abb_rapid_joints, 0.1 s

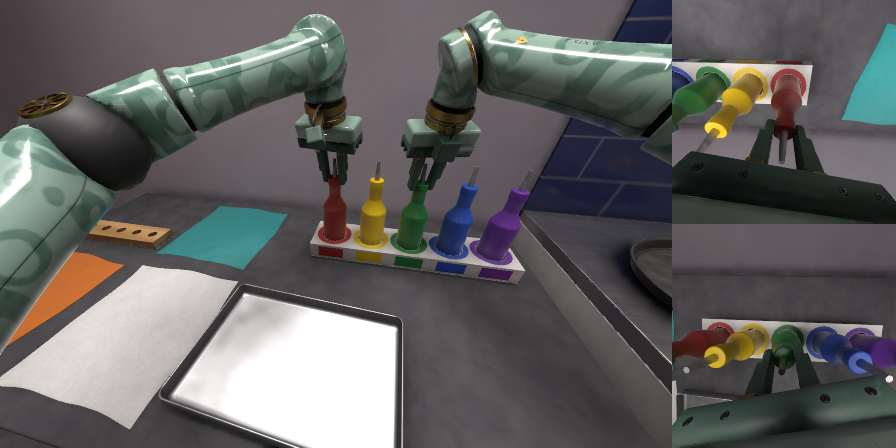R joints 131 10 -100 55 -107 105 -3, 671 -69 1047, 25 7 -97, 26 -97 0, 27. L joints 127 17 -89 64 133 -113 72, 663 109 1050, 26 -5 -96, 21 98 1, 27. Torso joints 184. Base. Camera 223 18 1234, 81 16 -56, 20 -98 0
T_ROB_R: MoveAbsJ [131.0,9.6,-99.8,55.4,-107.2,104.8,-3.0], vmax, fine, tool0;
T_ROB_R: g_MoveTo 27.1;
T_ROB_L: MoveAbsJ [126.7,17.4,-89.4,63.7,132.6,-112.7,72.0], vmax, fine, tool0;
T_ROB_L: g_MoveTo 27.0;
Set_torso [184.3];
Set_base [0.0,0.0,0.0];

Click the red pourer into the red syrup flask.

T_ROB_R: MoveAbsJ [129.9,9.5,-100.0,55.3,-107.2,104.2,-2.7], vmax, fine, tool0;
T_ROB_R: g_MoveTo 0.0;
T_ROB_L: MoveAbsJ [126.8,16.9,-89.4,62.5,133.4,-113.5,71.7], vmax, fine, tool0;
T_ROB_L: g_MoveTo 0.0;
Set_base [0.0,0.1,0.0];
